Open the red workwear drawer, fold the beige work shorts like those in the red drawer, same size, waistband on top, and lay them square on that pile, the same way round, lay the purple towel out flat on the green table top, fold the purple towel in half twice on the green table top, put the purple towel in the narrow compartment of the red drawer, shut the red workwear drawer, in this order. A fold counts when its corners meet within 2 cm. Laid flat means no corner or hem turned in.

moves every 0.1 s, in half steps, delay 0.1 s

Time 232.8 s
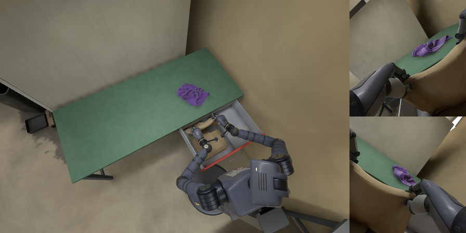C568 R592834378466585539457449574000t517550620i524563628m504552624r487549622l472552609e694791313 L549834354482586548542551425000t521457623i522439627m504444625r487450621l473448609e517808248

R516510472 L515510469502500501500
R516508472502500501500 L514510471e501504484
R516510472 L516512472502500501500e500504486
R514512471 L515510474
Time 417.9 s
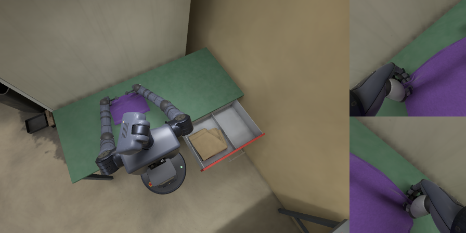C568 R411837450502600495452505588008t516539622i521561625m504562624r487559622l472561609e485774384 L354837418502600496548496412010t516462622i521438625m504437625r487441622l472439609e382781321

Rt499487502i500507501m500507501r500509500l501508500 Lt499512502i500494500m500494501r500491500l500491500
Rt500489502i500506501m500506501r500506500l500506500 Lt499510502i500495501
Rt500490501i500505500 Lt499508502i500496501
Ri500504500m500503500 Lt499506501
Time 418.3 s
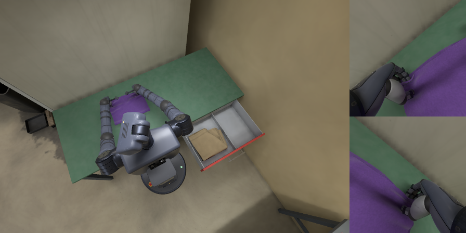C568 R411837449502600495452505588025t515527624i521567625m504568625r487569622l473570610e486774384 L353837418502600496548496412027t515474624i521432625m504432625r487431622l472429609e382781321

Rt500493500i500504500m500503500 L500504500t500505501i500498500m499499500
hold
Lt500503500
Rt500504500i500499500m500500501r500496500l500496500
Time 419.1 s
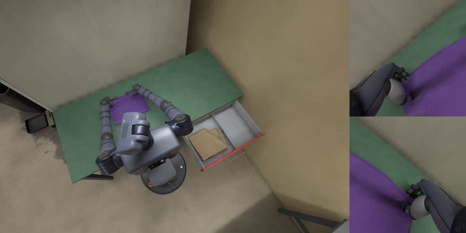C568 R411837449502600495452506588006t516542620i521562624m504564623r487565622l472567610e486774384 L354837418502600496548496412031t515477624i521431625m504431625r487431622l472429609e382781321

Rt500499501i500498500m500499501r500497500 Lm501500500
Rt500497502m500499501r500496500l500497500
Rt499495502i500499500l500497500 Lt501499500r500503500l500503500
Rt499495502i500500501 Lt501493499i499504500m500502500r500505500l500505500
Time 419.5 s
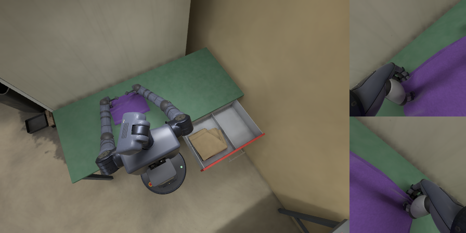C568 R411837449502600495452505588009t516539622i521562624m504563624r487561622l472563610e486774384 L353837418502600496548496412031t515476624i522431625m504431625r487431622l472430609e382781321

Rt499495502r500498500 Lt501487497i499507498m500503499
Rl501499500 Lt501485496i499508498m500504499r500503500
Rt500497501 Lt501492498i500504499r500502500l500502500
Rt500497501m500500501r500499500l500498500 Lt500501501i500500501m500501500r500502500
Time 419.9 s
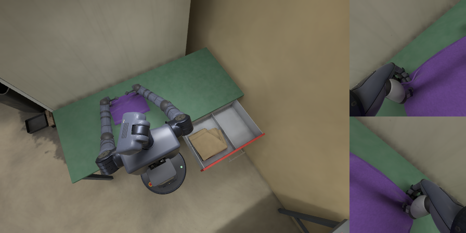C568 R411837450502600495452505588012t515535623i521562625m504563624r487559622l473561610e486774384 L354837418502600496548496412013t516463621i521437624m504434624r487436622l472434609e382781321

Lt499505502r500502500l500502500
Lt499505502r500502500
Rr500499500 Lr500502500l501502500
Rm500499500 Lt500503501m500501501
hold
Lt500503501r500501500l500501500
R502502501502500501500 L500504500502500501500
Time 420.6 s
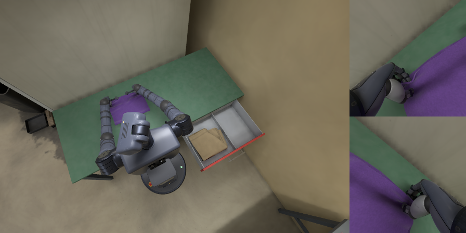C568 R411837450502600495452505588013t515534624i521562625m504562625r487558622l472560610e486774384 L354837418502600496548496412018t515468623i521436625m504435625r487440622l473438609e382781321

hold
R501502498503500502500 L501502498503500502500r500501500l500501500
R501502498506500502500e514506500 L501502498505500503500
R501500498509500504500 L499502497509500504500
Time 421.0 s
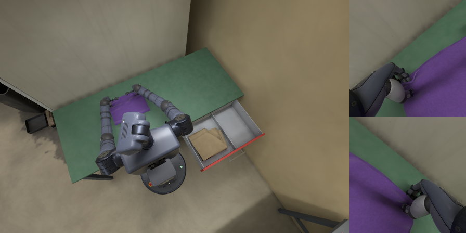C568 R411837449501600498452502588013t515534624i521562625m504562625r487558622l472560610e488775384 L354837418500600499548499412018t515469624i521436625m504435625r487441622l473439609e382782319

R502500501511500505500 L499500497511500505500
R501500498510500507500 L502500497510500507500
R501500498510500507500 L502500497510500507500
R503500499508500505500 L501500498509500504500
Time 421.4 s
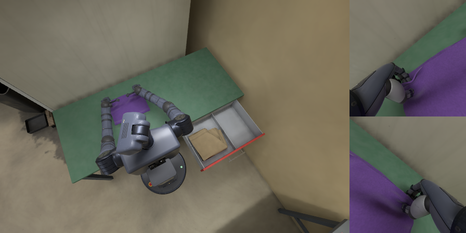C568 R411836449497600505452494588014t515533624i521563625m504562625r487558622l472560610e491778382 L354836418496600507548508412018t515469624i521436625m504435625r487441622l473439609e383785315

R503500499507500504500 L500502500506500502500
L500502500503500502500
L500502500503500502500
hold
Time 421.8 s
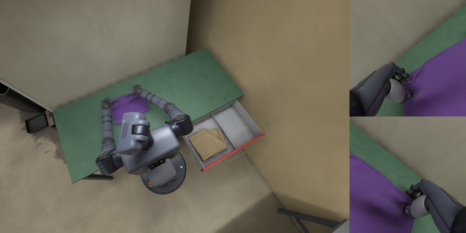C568 R411836449495600508453490587014t516533624i521563625m504562625r487558622l472560610e493780382 L354836418495599510548511413019t515469624i521436625m504435625r487441622l473439609e383787313

R499500502503500499500
hold
R500502500500500500500
R500502500
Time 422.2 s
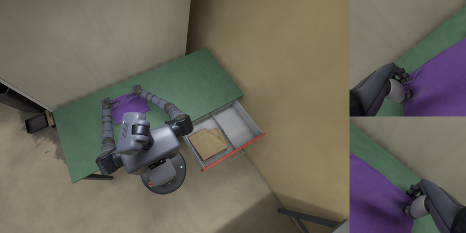C568 R411836449495599509453490587014t516533624i521562625m504562625r487558622l472560610e493780381 L354836418495599510548512413019t515470624i521436625m504435625r487441622l473439609e383787313

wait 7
L500500500
R500500500
R499498502 L499500502
R499496502 L499498502
L499496502
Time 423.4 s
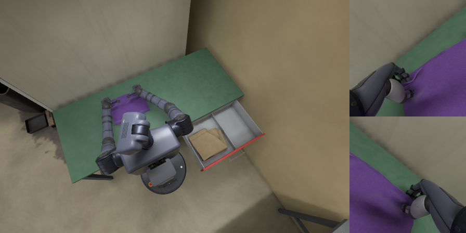C568 R411836450495599509453490587014t515533624i521562625m504562625r487558622l472560610e493780382 L354836418495599510547512413019t515470624i521436625m504435625r487441622l473439609e383787313

R500496500 L499496502
R500496500 L500496500
L500496500
hold
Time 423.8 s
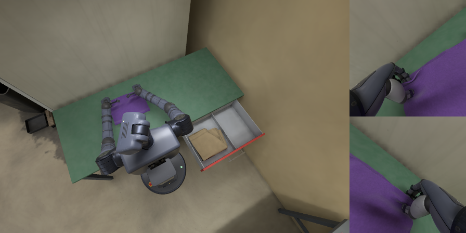C568 R411835450495599509453490587014t515533624i521562625m504562625r487558622l472560610e493780382 L354835418495599510547512413019t515470624i521436625m504435625r487441622l473439609e383787313

hold
hold
hold
R500498500
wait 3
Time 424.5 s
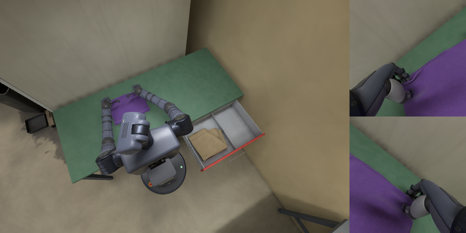C568 R411835450495599509453490587015t515532624i521562625m504562625r487558622l472560610e493780382 L353835418495599510547512413020t515470624i521436625m504435625r487441622l473439609e383786313

hold
Rt500499500m500501500 Lr500499500l500499500
Rt500497500i500502500m500503500r500504500l500505500 Lt500502500i500498500m500499500r500496500l500496500
Rt500494500i500504500m500505500r500509500l500508500 Lt500503500i500497500m500497500r500492500l500492500
Rt500494500i500505500m500505500r500510500l501508500 Lt500503500i500497500r500492500l500492500
Rl500506500
hold
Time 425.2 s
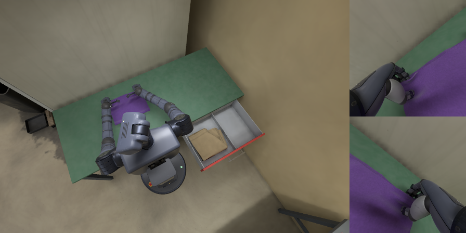C568 R411835450495599509453490587026t515526624i521567625m504568625r487568622l473569610e493780382 L353835418495599510547512413025t515473624i521433625m504432625r487432622l472430609e383786313

Rt500506499i500497499m500498499r500494500l500496500 L501500498t500494500i500502500m500501500r500505500l500505500
R501500498t502520495i499490498m500494499 Lt502480494i500509497m500505498
Rt503534487i499483495m500491497 L501500498t504467487i500517495m500510497r500505500
Rt504535482i499481493m500490496l500498500 Lt504470486i500516495m500510497r500503500l500503500
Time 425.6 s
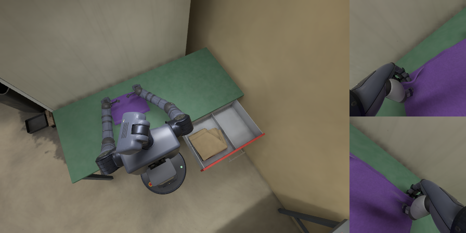C568 R411835449495599509453490587004t517543620i520561624m504562624r487562622l472565610e493780382 L354835418495599510547512413006t517458620i521439623m504436624r487437622l472435609e383787313

Rt503527485i500482493m500491497r500498500l500497500 L501500498t503474485i499516494m500510496
R501500498r500497500 Lt503474485i499519493m500508497r500503500l500503500
R502500497t503526485i499480492m501492497l500497500 L500500496t503473485i499520493m500509497r500503500l500503500
R502500497t503526484i498478491m501491497r500497500l500497500 Lt503473484i499521492r500503500l500503500
